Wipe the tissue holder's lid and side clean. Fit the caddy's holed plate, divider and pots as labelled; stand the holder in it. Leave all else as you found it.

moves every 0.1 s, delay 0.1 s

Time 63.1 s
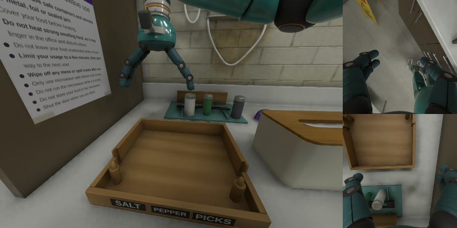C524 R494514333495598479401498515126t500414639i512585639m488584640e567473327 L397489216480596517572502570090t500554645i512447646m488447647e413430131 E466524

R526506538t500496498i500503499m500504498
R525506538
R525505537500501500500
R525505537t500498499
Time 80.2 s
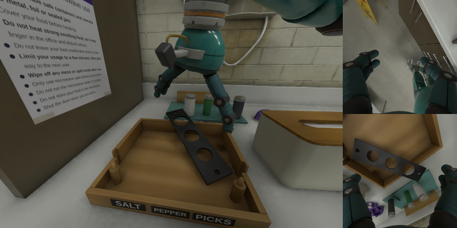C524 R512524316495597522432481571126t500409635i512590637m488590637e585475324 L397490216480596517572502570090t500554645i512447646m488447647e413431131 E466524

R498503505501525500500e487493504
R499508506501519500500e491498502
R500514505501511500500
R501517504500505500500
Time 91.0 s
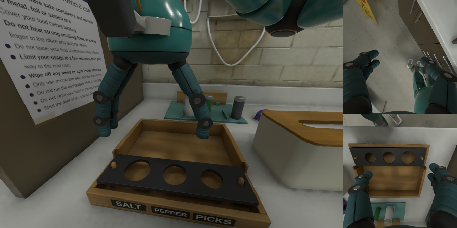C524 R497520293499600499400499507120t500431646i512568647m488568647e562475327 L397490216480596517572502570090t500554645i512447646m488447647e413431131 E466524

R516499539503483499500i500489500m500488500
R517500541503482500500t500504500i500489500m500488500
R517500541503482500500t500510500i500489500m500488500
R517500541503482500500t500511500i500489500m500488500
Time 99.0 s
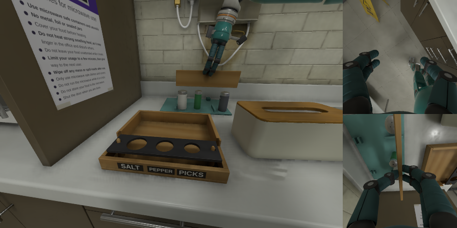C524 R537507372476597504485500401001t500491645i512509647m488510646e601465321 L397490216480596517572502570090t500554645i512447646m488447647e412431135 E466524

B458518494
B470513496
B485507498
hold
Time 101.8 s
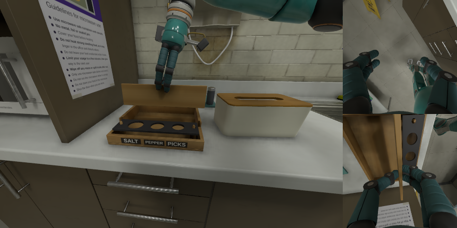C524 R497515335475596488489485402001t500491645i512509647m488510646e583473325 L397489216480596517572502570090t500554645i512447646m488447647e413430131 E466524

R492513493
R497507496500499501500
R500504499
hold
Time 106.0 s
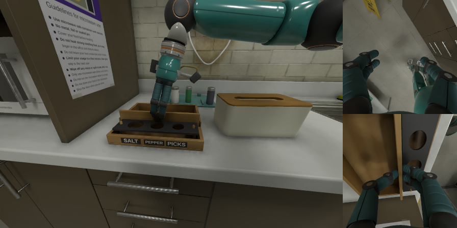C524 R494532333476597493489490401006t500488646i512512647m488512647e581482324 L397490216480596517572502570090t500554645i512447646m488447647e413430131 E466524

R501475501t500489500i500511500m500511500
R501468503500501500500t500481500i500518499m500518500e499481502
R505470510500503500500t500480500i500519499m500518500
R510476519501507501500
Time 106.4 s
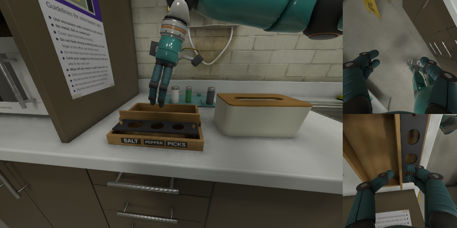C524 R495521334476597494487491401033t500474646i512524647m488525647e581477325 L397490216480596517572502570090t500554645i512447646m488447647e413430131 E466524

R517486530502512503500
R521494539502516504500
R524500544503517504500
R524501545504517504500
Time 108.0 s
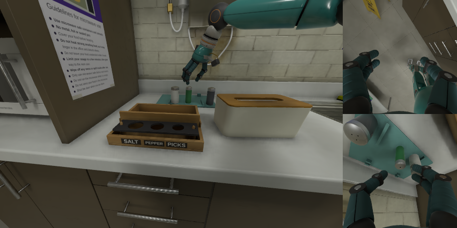C524 R528519396474589537419500442052t500465646i512534646m488534647e594473321 L397490216480597517572502570090t500554645i512447646m488447647e413431131 E466524

R500502500
hold
hold
hold
R498502501t500505500i500495500m500495500
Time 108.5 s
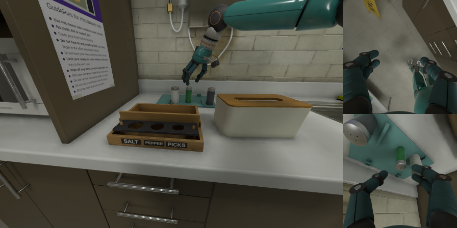C524 R528519397474589537418500442052t500465646i512534646m488534647e594474321 L397490216480596517572502570090t500554645i512447646m488447647e413431131 E466524

R496505503
R494509505t500505500m500495500
R494513506t500505500i500495500m500495500
R496516504t500505500i500495500m500495500
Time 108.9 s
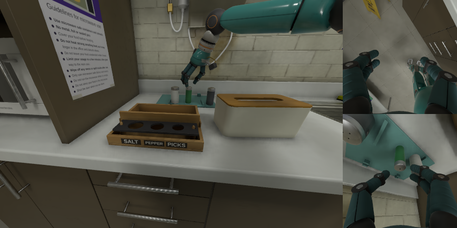C524 R526522398474589537418500442042t500470646i512530646m488529647e592475322 L397490216480596517572502570090t500554645i512447646m488447647e413431131 E466524

R498517501t500505500i500495500m500495500
R500513500t500505500i500495500m500495500
R500509500t500505500i500495500m500495500
R500505500t500505500i500495500m500495500
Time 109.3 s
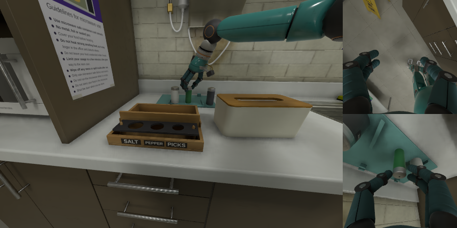C524 R525528399474589537418500442030t500476646i512524646m488523647e590478322 L397490216480596517572502570090t500554645i512447646m488447647e413431131 E466524

Rt500505500i500495500m500495500
Rt500503500i500495500m500495500
Rt500503499i500498500m500498500
Rt500510496i500495498m500494498
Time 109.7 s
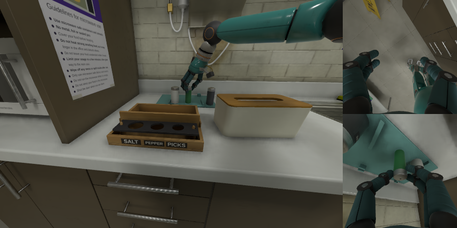C524 R525529399474589537418500442024t500478646i512520647m488519647e590479322 L397490216480596517572502570090t500554645i512447646m488447647e413431131 E466524

Rt500516493i500490496m500490496
Rt500517493i500488495m500488495
Ri500488496m500487495
hold
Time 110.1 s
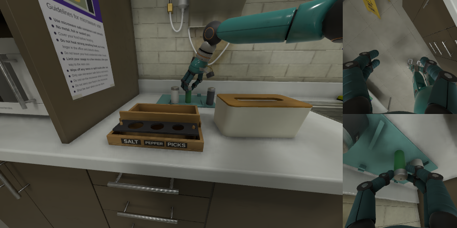C524 R525529399474589537418500442021t500481645i512519646m488519646e590479322 L397490216480596517572502570090t500554645i512447646m488447647e413431131 E466524

Rm500488496
hold
R500498500
R500494500
R500486500
R500479499499500501500
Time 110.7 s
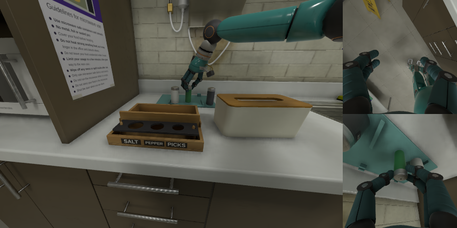C524 R525527399474589537418500442021t500481645i512519646m488519646e590478322 L397490216480596517572502570090t500554645i512447646m488447647e413431131 E466524

R500473495499500502500
R500472488499499502500
R496478475499498502500
R493487463499498501500
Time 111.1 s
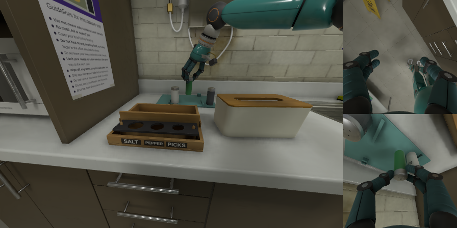C524 R525516395471589536419497441021t500481645i512519646m488519646e592474322 L397490216480596517572502570090t500554645i512447646m488447647e413431131 E466524

R491493455500498500500
R490495452500498500500e519489491
R489496451499497501500e516488492
R489496450
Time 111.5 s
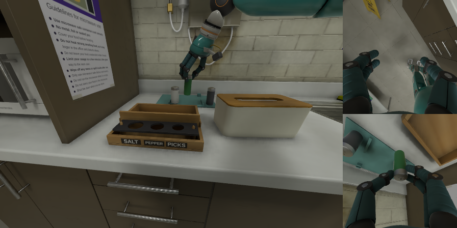C524 R521513376470589535421497439021t500481645i512519646m488519646e601470318 L397490216480596517572502570090t500554645i512447646m488447647e413431131 E466524

R489496450499498500500
R489495451500497500500
R489496451499497500500
R489496452499497500500
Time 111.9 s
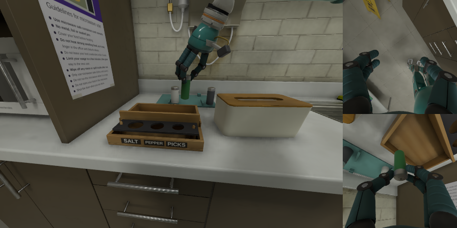C524 R516511354469589534423497436021t500481645i512519646m488519646e605466315 L397490216480596517572502570090t500554645i512447646m488447647e413431131 E466524

R489496452500497500500
R490497452500497500500
R490500454
R490503459499498501500
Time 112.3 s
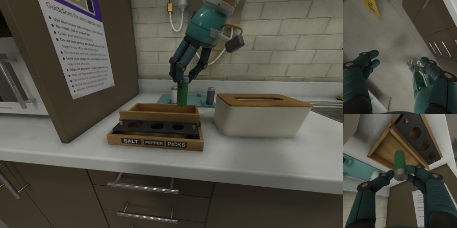C524 R511510333468589533426497433021t500481645i512519646m488519646e605465316 L397490216480596517572502570090t500554645i512447646m488447647e413431131 E466524

R493510469
R496515481499499500500
R498517491
R499514496
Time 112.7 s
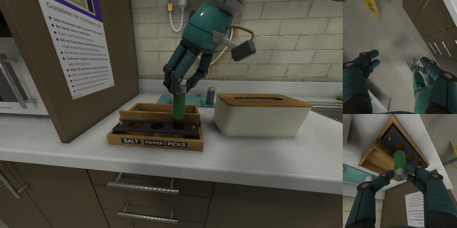C524 R509514322467589531427497432021t500481645i512519646m488519646e601468318 L397490216480596517572502570090t500554645i512447646m488447647e413431131 E466524

R500509499
R500505500
hold
hold
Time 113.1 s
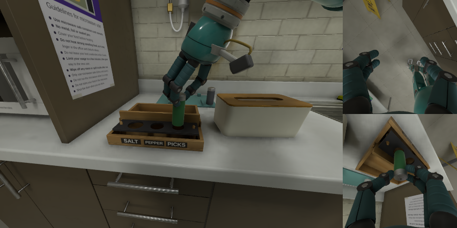C524 R508518321467589531427496432021t500481645i512519646m488519646e600471318 L397490216480596517572502570090t500554645i512447646m488447647e413431131 E466524

hold
R499500501500500499500
R499501501500500498500
R499503501499500497500
R499504501499500497500
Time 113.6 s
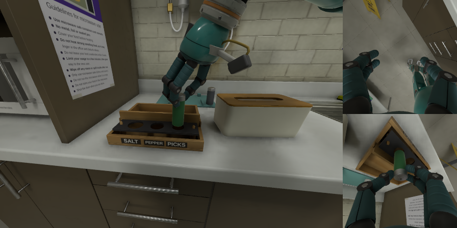C524 R508518322469590531427498432021t500481645i512519646m488519646e599471319 L397490216480596517572502570090t500554645i512447646m488447647e413431131 E466524

R499505501
R500506501
R500508500
R500510500
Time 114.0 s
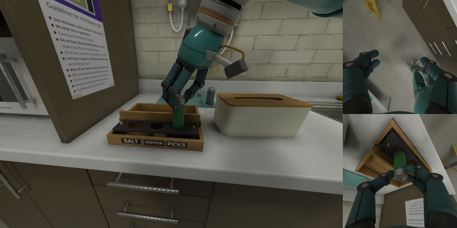C524 R508521322470591530427499432021t500481645i512519646m488519646e598473319 L397490216480596517572502570090t500554645i512447646m488447647e413431131 E466524

R500512499
R500514500
R500514500
R500512500
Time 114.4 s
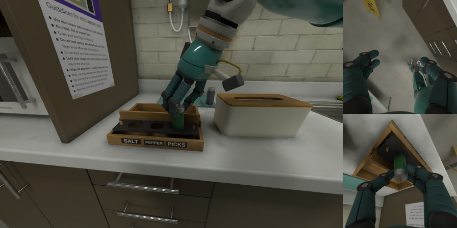C524 R508526322471591530427499432021t500481645i512519646m488519646e598476319 L397490216480596517572502570090t500554645i512447646m488447647e413431131 E466524

R500508500
R500505500
hold
R500501500
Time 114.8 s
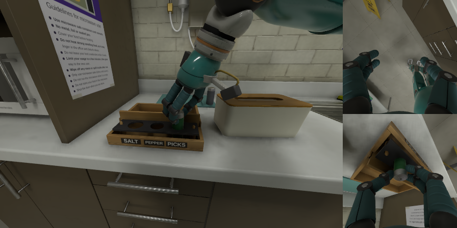C524 R508530322471591530427499432021t500481645i512519646m488519646e598478319 L397490216480596517572502570090t500554645i512447646m488447647e413431131 E466524

hold
hold
R500500500500499500500t500511496i500491497m500490497
R500499500500498500500t500504499i500497499m500497499
R500498500500497500500t500499500i500501500m500501500
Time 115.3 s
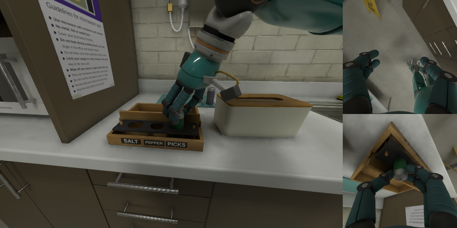C524 R508530322470591530427499432021t500481645i512519646m488519646e598478319 L397490216480596517572502570090t500554645i512447646m488447647e413431131 E466524

R500496500500496500500t500498500i500502500m500502500
R500489500500495500500t500497500i500503500m500503500
R501481501500495500500t500496500i500504500m500504500
R504476505t500488500i500512500m500512500
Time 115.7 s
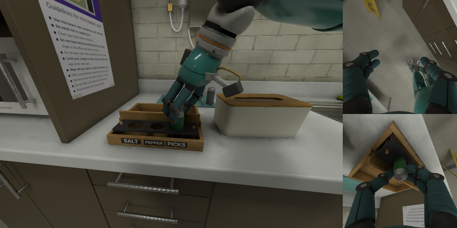C524 R508527322469591529431499428026t500478645i512522646m488521647e599476319 L397490216480596517572502570090t500554645i512447646m488447647e413431131 E466524

R507476512500501500500t500486500i500513500m500514500
R514482523500506500500
R521491534500510500500i500506500
R526497541500513500500
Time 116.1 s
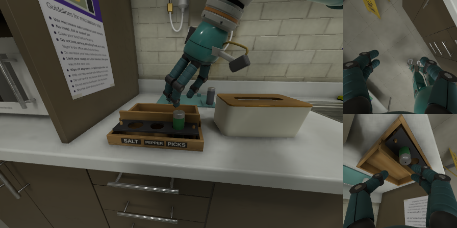C524 R511518327469591529430499429052t500465645i512534646m488534647e604469317 L397490216480596517572502570090t500554645i512447646m488447647e413431131 E466524

R528500544501514500500
R528500545501514500500m500501500
R528500545501514500500
R528500545501514500500
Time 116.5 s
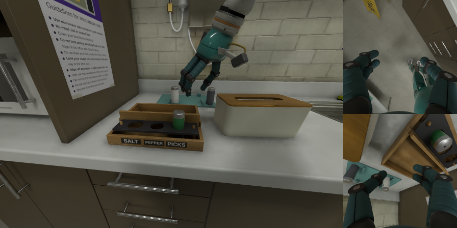C524 R523517346475590535417499444056t500463645i512536646m488536647e611464312 L397490216480596517572502570090t500554645i512447646m488447647e413431131 E466524

R527500544501514500500
R527500544501514500500e501497499
R527501545501514500500e497499502
R527500545502514499500
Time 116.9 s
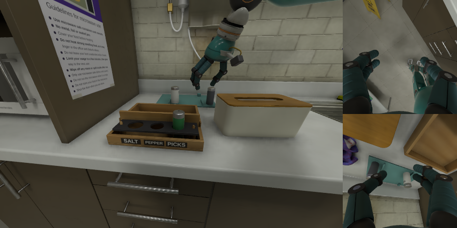C524 R535517365483590540407499462056t500463645i512536646m488536647e613463310 L397490216480596517572502570090t500554645i512447646m488447647e413431131 E466524

R527499544502514499500
R525502540501513500500
R521503535501511500500
R514505523501507499500
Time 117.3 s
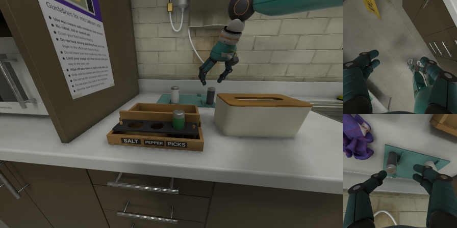C524 R547517384491589544402500482056t500463645i512536646m488536647e610465312 L397490216480596517572502570090t500554645i512447646m488447647e413431131 E466524

R507506512501504499500
R503506504
R501504501
hold
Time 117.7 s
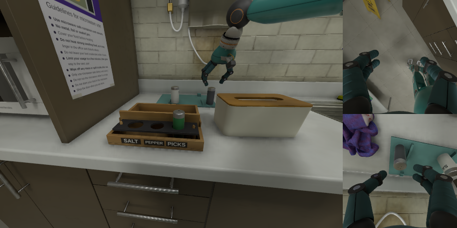C524 R551519391495589545401500489056t500463645i512536646m488536647e608467313 L397490216480596517572502570090t500554645i512447646m488447647e413431131 E466524

hold
hold
R499504502t500505500i500495500m500495500
R499508504
R499513504t500505500i500495500m500495500
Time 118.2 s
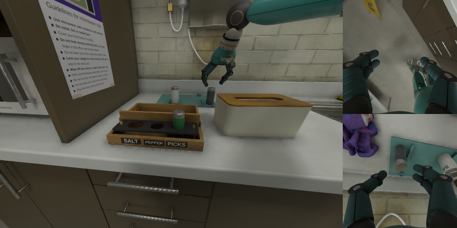C524 R551520391495589545401501489055t500463645i512536646m488536647e608468314 L397490216480596517572502570090t500554645i512447646m488447647e413431131 E466524

R499516504t500505500i500495500m500495500
R500516502t500505500i500495500m500495500
R500512500t500505500i500495500m500495500
R500506500500500501500t500505500i500495500m500495500
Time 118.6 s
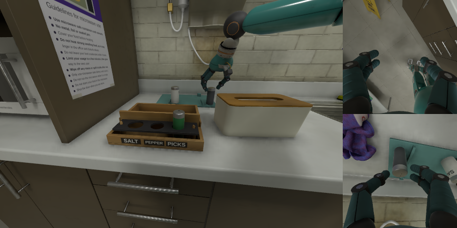C524 R551527392496589545401501489042t500470645i512529647m488529647e607471314 L397490216480596517572502570090t500554645i512447646m488447647e413431131 E466524

Rt500505500i500495500m500495500
Rt500505500i500495500m500495500
Rt500505500i500495500m500495500
Rt500500501i500495500m500495500
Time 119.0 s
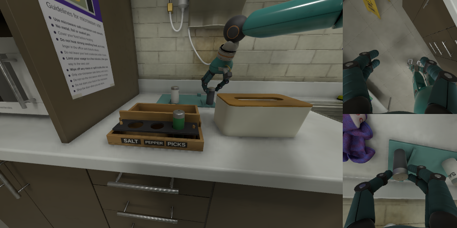C524 R551528392495589545401500489031t500476645i512524647m488524647e607471314 L397490216480596517572502570090t500554645i512447646m488447647e413431131 E466524

Rt500501500i500499500m500499500
Rt500508497i500496498m500495498
Rt500515494i500492497m500491497
Rt500518493i500488496m500488496
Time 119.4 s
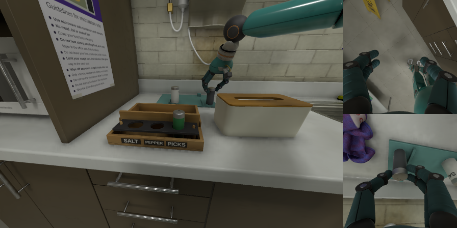C524 R551528392495589545401500489028t500476646i512522647m488522647e607471314 L397490216480596517572502570090t500554645i512447646m488447647e413431131 E466524

Rt500516494
Rm500487496
R500498500
R500494500
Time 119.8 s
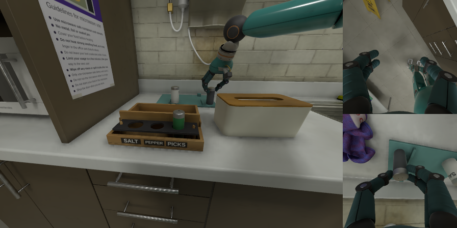C524 R551528392495589545401500489026t500478645i512521646m488522647e607471314 L397490216480596517572502570090t500554645i512447646m488447647e413431131 E466524

R500486499
R499480498501500499500
R497473495502499499500
R493470490502498499500
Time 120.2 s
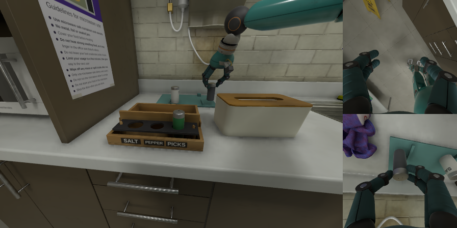C524 R551522392495589546401501489026t500478645i512521646m488522647e608469314 L397490216480596517572502570090t500554645i512447646m488447647e413430131 E466524

R485476480502495500500
R477486471501492500500
R473493464500491500500
R470495462500490500500
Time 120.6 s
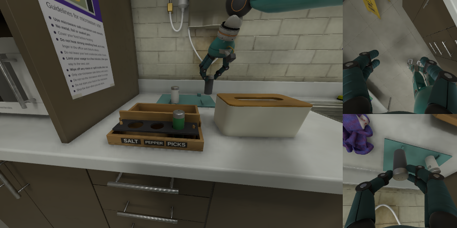C524 R543513382492588547402501480026t500478645i512521646m488522647e609465313 L397490216480596517572502570090t500554645i512447646m488447647e413431131 E466524

R470496461500489500500e499495500
R469496461500489500500e496496502
R469496461500490500500
R469497461499490500500
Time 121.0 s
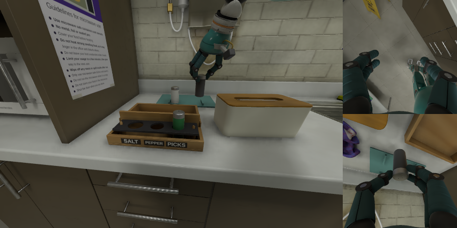C524 R530511365485587546406502465026t500478645i512521646m488522647e609463313 L397490216480596517572502570090t500554645i512447646m488447647e413431131 E466524

R469496461499489500500
R469495461500489500500
R469496461500490501500
R469497462499490501500
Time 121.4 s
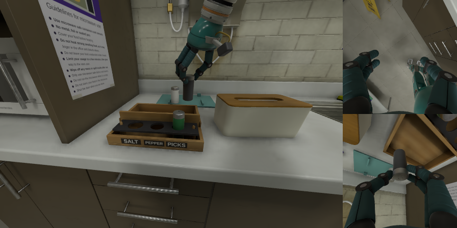C524 R516510348478587543413502451026t500478645i512521646m488522647e604465316 L397490216480596517572502570090t500554645i512447646m488447647e413431131 E466524

R469497462499489500500
R469498462500489500500
R471500463500490500500
R474503467500491500500
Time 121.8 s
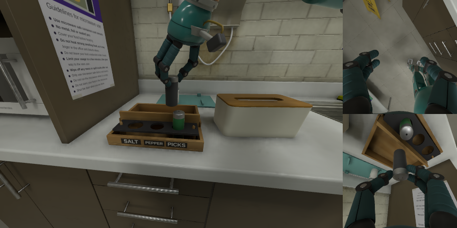C524 R503509332471588539422502438026t500478645i512521646m488522647e593469321 L397490216480596517572502570090t500554645i512447646m488447647e413431131 E466524

R480509475500494500500
R487515484499496500500
R494516492
R498514497
